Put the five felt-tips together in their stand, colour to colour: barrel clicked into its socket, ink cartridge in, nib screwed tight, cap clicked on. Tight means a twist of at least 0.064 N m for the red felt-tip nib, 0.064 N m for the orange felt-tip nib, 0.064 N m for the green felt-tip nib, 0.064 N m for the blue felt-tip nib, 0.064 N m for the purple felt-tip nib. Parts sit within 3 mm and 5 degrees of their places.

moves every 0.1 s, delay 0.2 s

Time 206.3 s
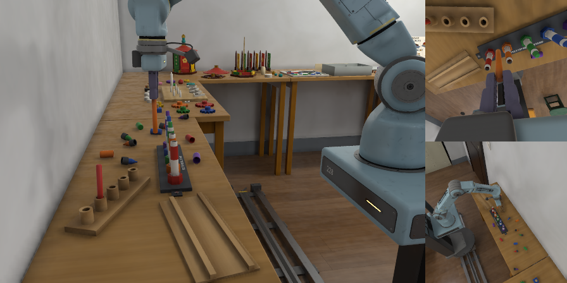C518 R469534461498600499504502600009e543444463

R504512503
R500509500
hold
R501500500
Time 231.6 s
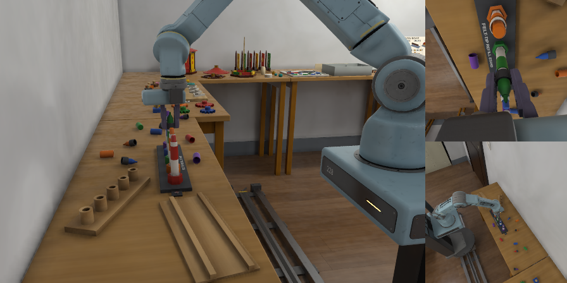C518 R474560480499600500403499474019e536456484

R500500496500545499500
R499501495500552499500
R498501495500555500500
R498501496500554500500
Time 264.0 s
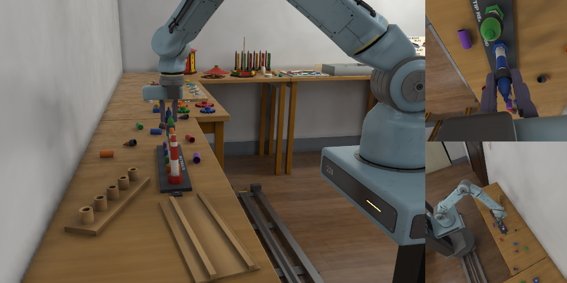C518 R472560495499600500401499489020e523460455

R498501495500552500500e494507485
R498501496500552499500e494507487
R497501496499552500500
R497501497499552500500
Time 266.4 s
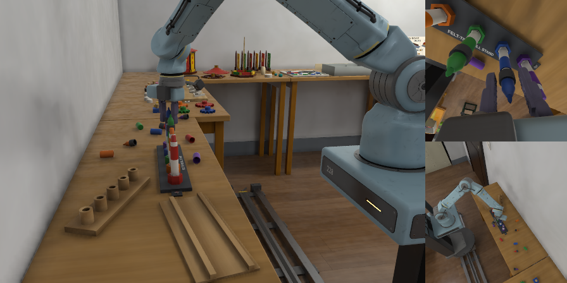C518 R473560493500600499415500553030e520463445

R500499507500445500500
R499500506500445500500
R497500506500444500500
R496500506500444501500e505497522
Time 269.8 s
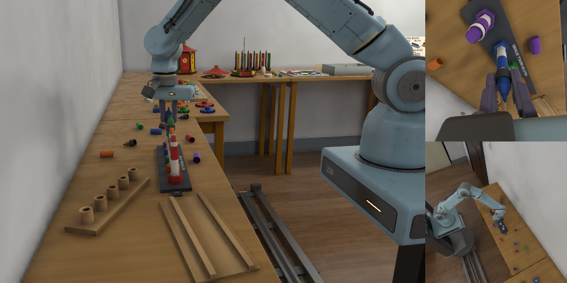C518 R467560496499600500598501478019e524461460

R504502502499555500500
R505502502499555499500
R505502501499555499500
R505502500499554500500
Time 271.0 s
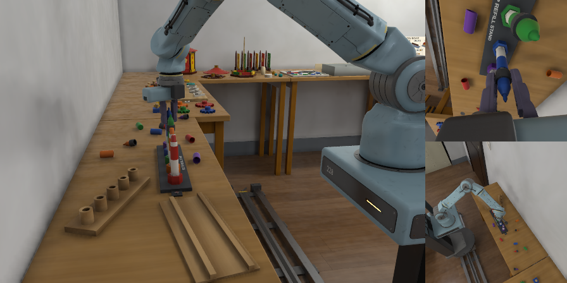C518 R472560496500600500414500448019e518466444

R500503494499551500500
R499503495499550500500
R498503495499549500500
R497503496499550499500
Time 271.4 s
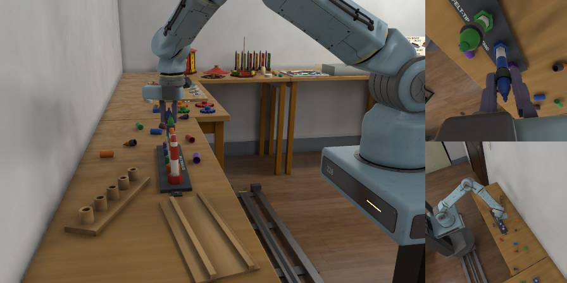C518 R472560494499600500403499524019e516469438

R497503496499549499500
R497503497500550500500
R497503498500550500500e493514489
R497503499499548499500e490523485
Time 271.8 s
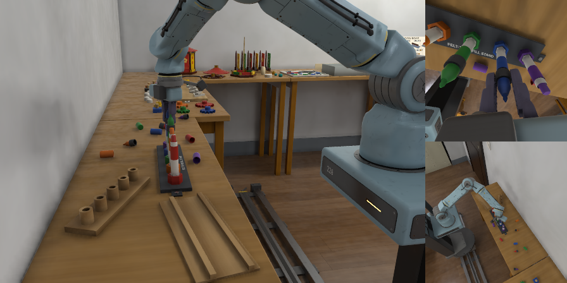C518 R471560493500600500444500583019e515472434

R496503499499549499500e489525485
R497503500500540499500e493517492
R498503500500526499500
R499503500499514500510
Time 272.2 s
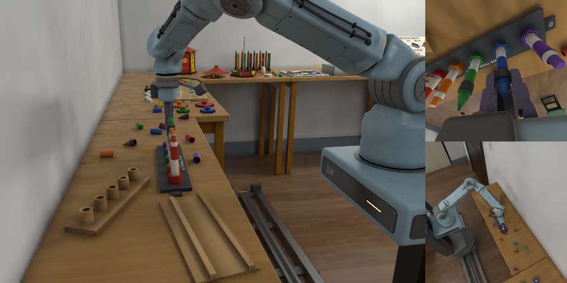C518 R469560493499600500514500599019e511480428

R500503500499506500500
hold
hold
R501500499500492500500
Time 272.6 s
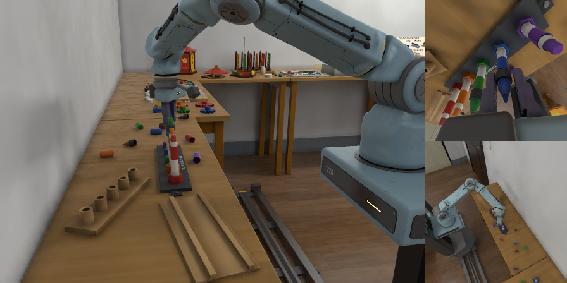C518 R469561493499600500540500592028e511482428

R502500497500478500500
R503499496500466500500
R504499498500458500500
R505500500500454500500
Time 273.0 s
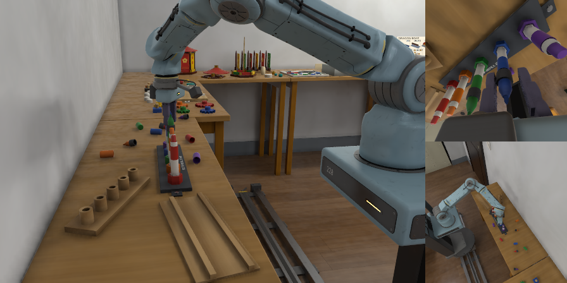C518 R469561492500600500525500597030e511481427

R506500502500453500500
R506500503500453500500
R505500503500453500500
R504500504500453500500
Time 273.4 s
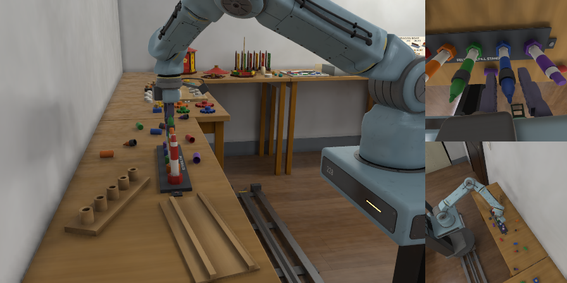C518 R471561492500600499459500591030e512478428

R503500505500452500500
R502500506500451501500
R501500506500450501500
R500500506500451500500
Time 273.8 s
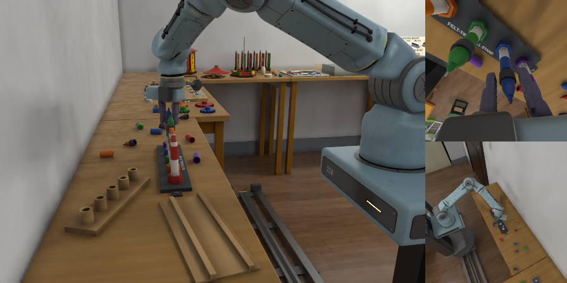C518 R473561494500600499406500534030e514475432

R499500506500450500500
R498500506500450500500
R496499505500449500500
R495500504500449500500
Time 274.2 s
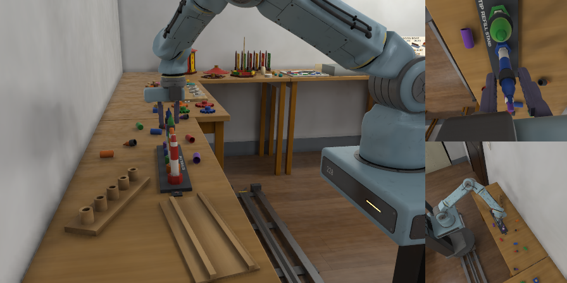C518 R473561496500600499405500469030e514473435

R495500504500449501500
R494500503500448501500
R494500502500446500500
R494500500500446500500
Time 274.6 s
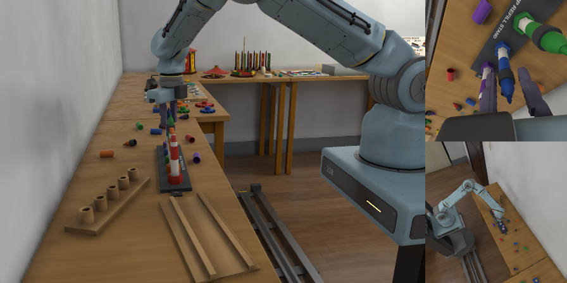C518 R471561498500600500453500412030e515471440

R493499499500445500500
R493499498500447500500
R494500496500446500500
R496500495500446500500
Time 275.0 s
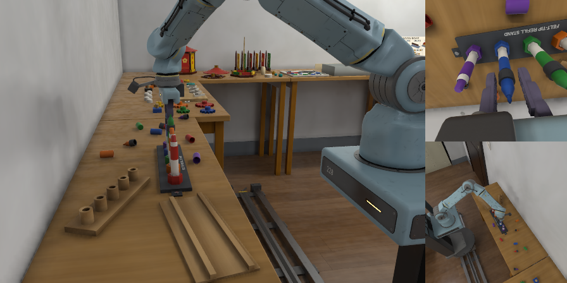C518 R469561498500600500533500406030e516470445

R497500494500446500500
R497500494501446500500e503495504
R499500494501447500500e504494504
R500500493500446500500e506492507
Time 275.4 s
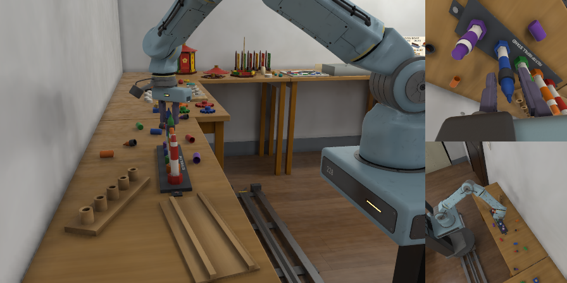C518 R467561496500600499592500460030e517467448

R503499495500456500500e506492507
R504500498500470500470
R503500499500484500500
hold
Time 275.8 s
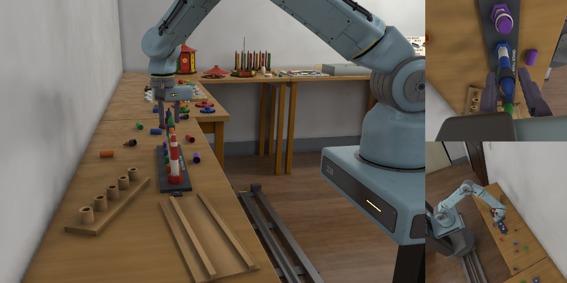C518 R467561494500600500594500533030e520464451

R501500501500499500500
hold
R500500500
hold
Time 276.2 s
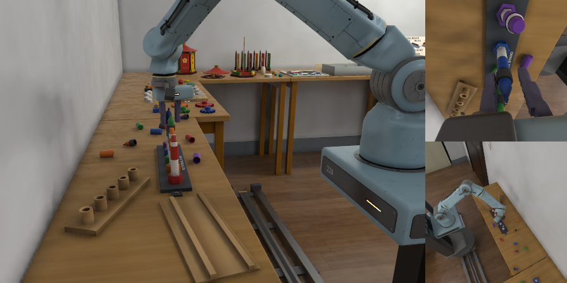C518 R468561494500600500588500547030e520463452

R500500500
hold
hold
R499500501500513500500
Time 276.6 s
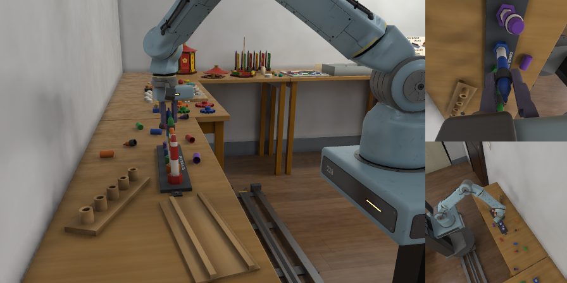C518 R468561494500600500588500547020e520463452

R499501502500527500500
R499501503500540500500
R500501504500549500500
R501501505499554500500
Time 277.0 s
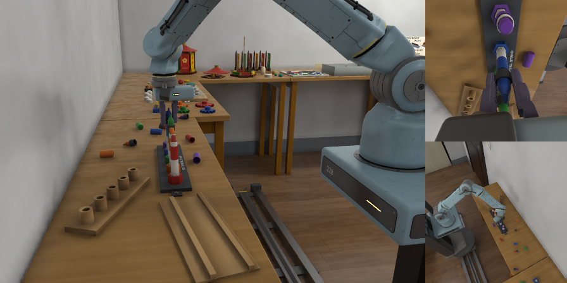C518 R467561494500600500596500529020e520464451

R502501504499555500500
R503501504500554500500
R503502503500553499500
R504502502499553499500
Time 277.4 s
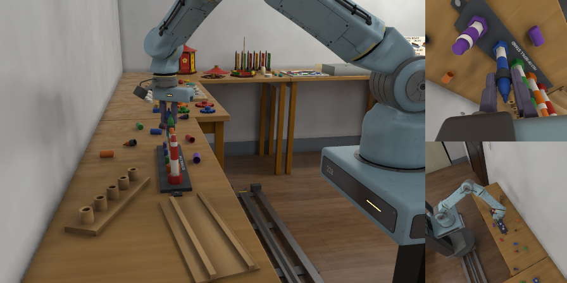C518 R468561496499600500588500453020e517467447

R505502501499554500500
R505502500499553500500
R505502500499553500500
R505502499499551499500
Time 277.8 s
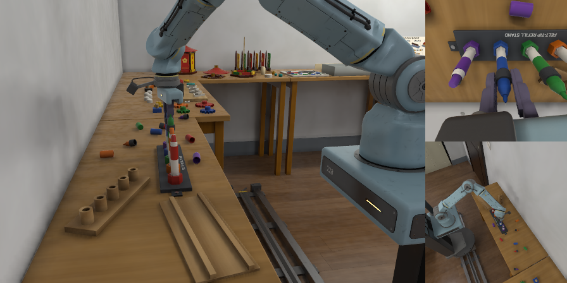C518 R469561497499600500527500404020e515470443

R505502498499551499500
R504502497500552500500
R504502496500551500500
R503502495499550500500e496509487
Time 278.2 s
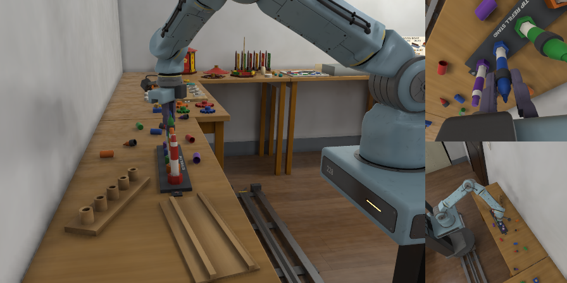C518 R471561497500600500450500413020e514472439

R502502495499549499500e496510487
R501502495500550499500
R500502495500549500500
R500502495500549500500
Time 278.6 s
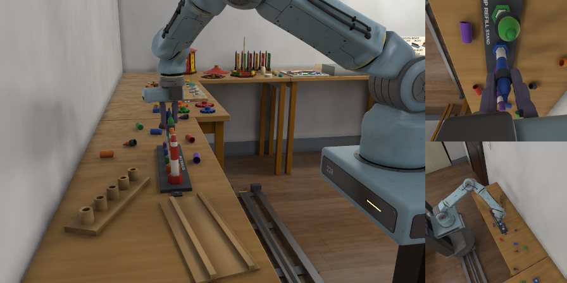C518 R472561496500600500404500472020e513475434

R499502495499549500500
R498502496499549500500
R498502496500548499500
R497502497500548499500
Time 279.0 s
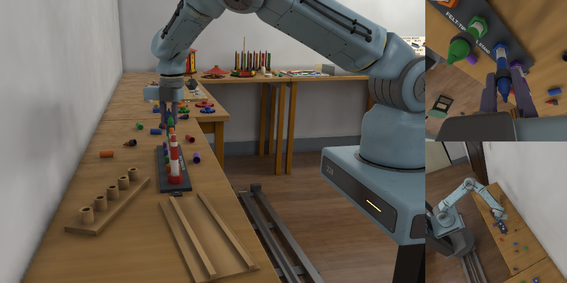C518 R472561494499600500415499552020e512477430

R497502497499547500500
R496502498499547500500
R496502499500547499500
R496502500500547499500e495512496
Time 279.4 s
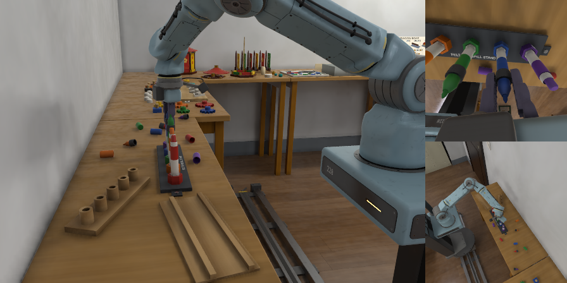C518 R471561493499600500462500592020e512478429

R497502500499543499500e495512496
R498502500499530499500
R499502500500517499510
R500502500500507500500
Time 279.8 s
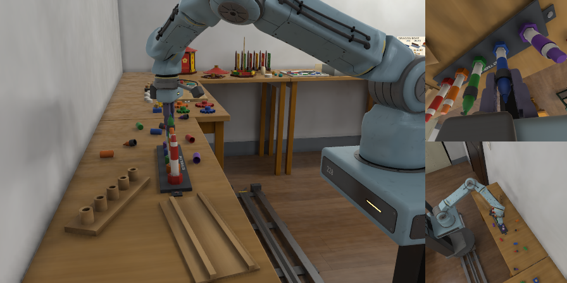C518 R469561493499600500529500596020e511482427

hold
hold
hold
hold
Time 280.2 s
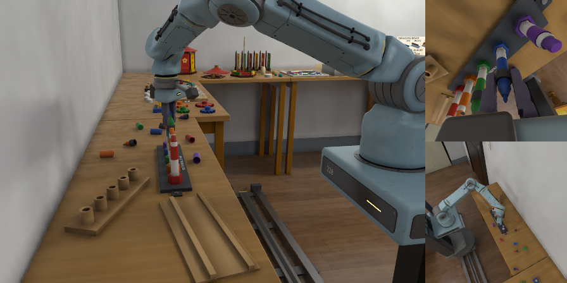C518 R469561493499600500545500589020e510483427

hold
hold
R500500499500496500500
R501499497500483500500
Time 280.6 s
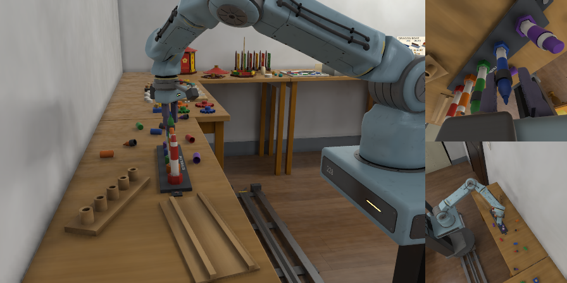C518 R469561493500600500544500590030e510483427

R502499496500469500500
R504500497500459500500
R505500499500455500500
R505500501500454500500
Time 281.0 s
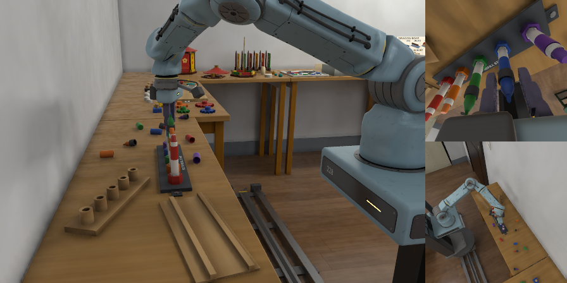C518 R469561492500600500513500599030e511482427

R506500502500454500500
R505500503500453500500
R504500504500453500500
R504500505500452500500
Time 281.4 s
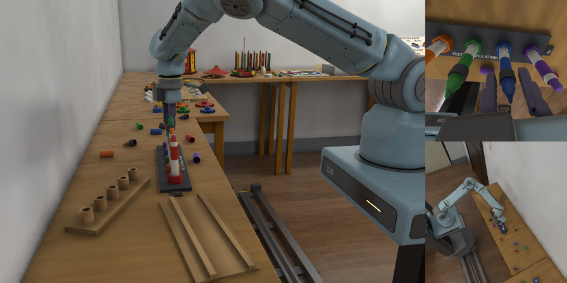C518 R472561492500600499446500584030e512479428

R503500505500452500500
R502500505500451500500
R500500506500451501500
R500500507500451501500
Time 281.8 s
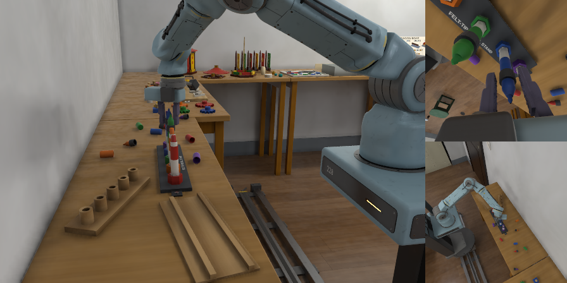C518 R473561494500600499402500518030e513476431

R499500506500450500500
R497500505500449500500e500499508
R496500505500449500500
R495500504500448500500
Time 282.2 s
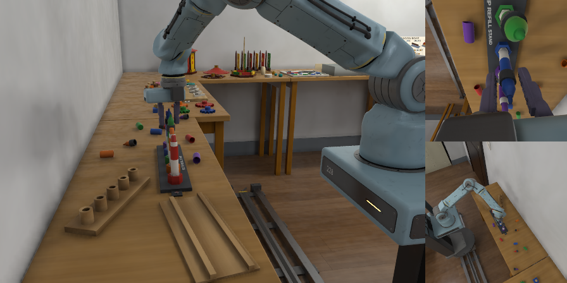C518 R473561497500600500411500454030e513474435

R495499504500449500500
R494500502500448500500
R493500501500446500500
R493500500500446501500
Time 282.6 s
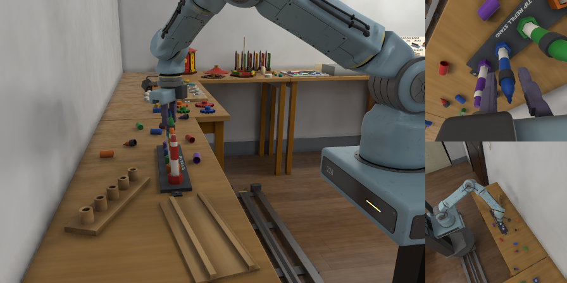C518 R471561498500600500469500405030e514473438

R493500498500446500500
R495500497500446500500
R495500496500446500500
R496499495500446500500e502496504
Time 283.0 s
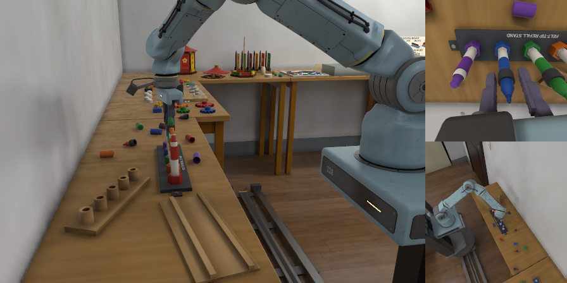C518 R468561498500600500557500418030e515471443

R496500494500447500500
R497500493500446500500
R499499494500446500500
R502499495500453500500
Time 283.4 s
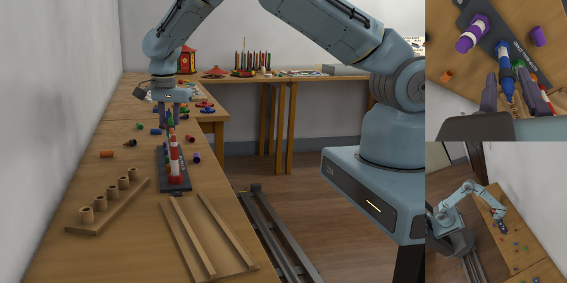C518 R466561496500600499597500475030e516469445

R504500497500465500500
R504500499501480500470
R502500500501492500500
R501500499500498500500
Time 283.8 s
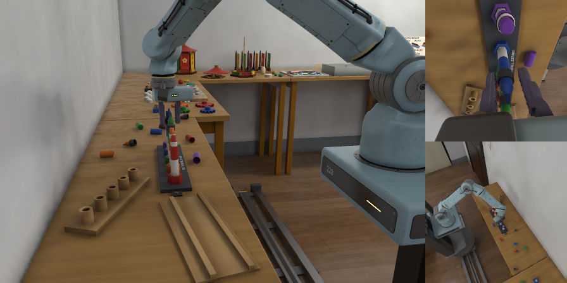C518 R467561494500600499593500536030e518466448

hold
hold
hold
hold
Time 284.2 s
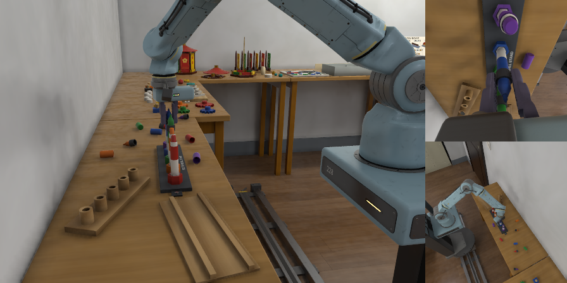C518 R468561494500600500592500540020e519465448

hold
R500501501500513500500
R499501502499527500500
R500502503499540500500
R500502504500548500500
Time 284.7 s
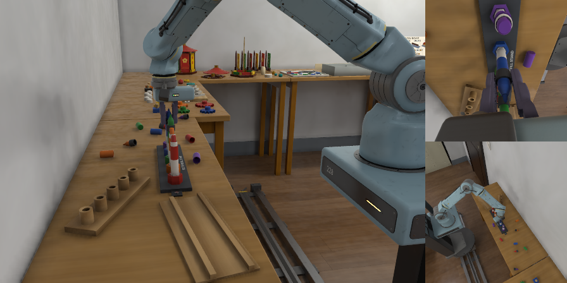C518 R467561494500600500596500527020e518466447

R501502504500553500500
R502502504499553500500
R503502504499553500500
R504502503499554500500
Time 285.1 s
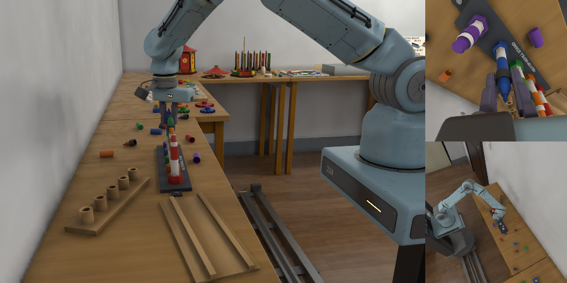C518 R468561496500600500590500457020e516469444

R504502502499554499500
R505502501499553499500
R505502500500553500500
R505502499500553500500
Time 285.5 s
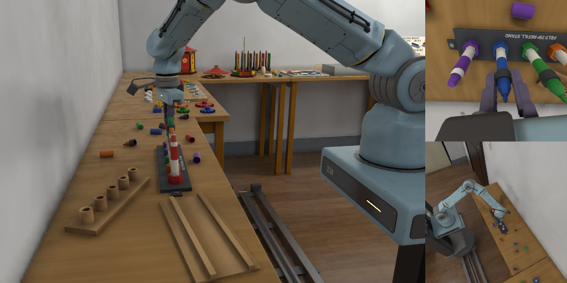C518 R469561497500600500532500405020e515471442

R505502498499552499500e495510488
R505502498499552499500e495510488
R504502497500550500500e497507490
R504502496500551500500e498505491
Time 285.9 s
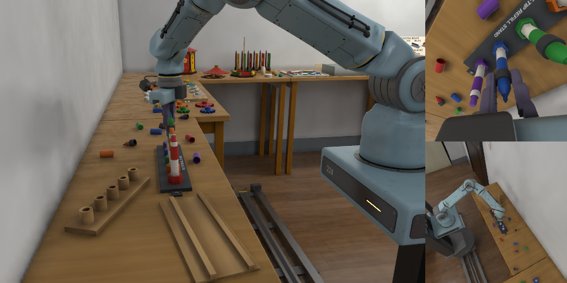C518 R471561497500600500456500410020e513474437

R503502496499551500500e498505492
R502502495499551500500
R501502495500552499500
R500502495500549499500
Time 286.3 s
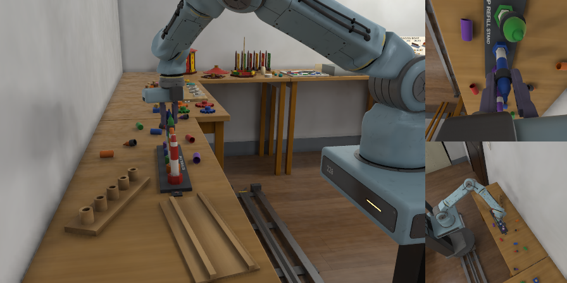C518 R472561496499600500403499476020e512477432

R500502495500548500500
R499502495500548500500
R498502496499548499500
R497502496499548499500
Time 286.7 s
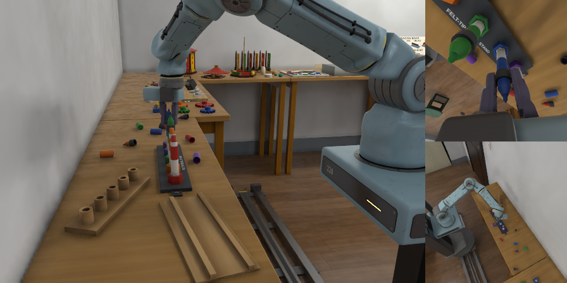C518 R472561494499600500408499539020e512478430

R497503497500547499500
R497503497500542500500
R497502498500537500500
R498502499499531499500
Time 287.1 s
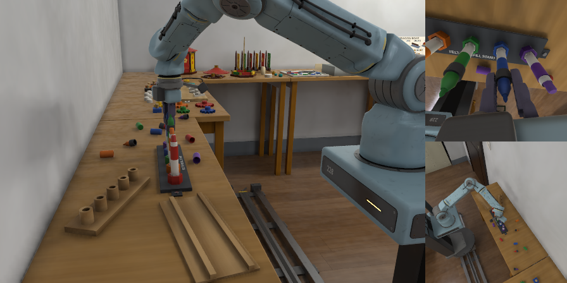C518 R471561493499600500455500589020e512479429

R498502499499524499500
R499502499500519500500e498506498
R499502499500514500500
R500502500499509499500
